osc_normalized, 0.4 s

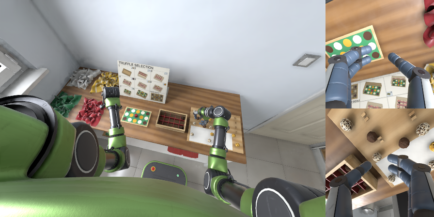R 517 -156 888, 3 6 -100, -51 -86 -7, 31, tips 0 -25 146, 12 23 146, -12 24 146. L 452 449 942, 0 0 -100, 39 92 0, 32, tips 0 25 145, 12 -24 146, -12 -24 147. Base. Camera 98 16 1709, 48 11 -87, 23 -97 0

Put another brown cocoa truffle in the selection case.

[-0.040, -0.270, -0.073, 0.126, -0.096, -0.315, 0.51, 0.000, 0.000, 0.000, 0.000, 0.000, 0.000, 0.000, 0.000, 0.000, 0.000, 0.000, 0.000, 0.000, 0.000, 0.000, 0.49, 0.000, 0.000, 0.000, 0.000, 0.000, 0.000, 0.000, 0.000, 0.000, 0.000, 0.000, 0.000]
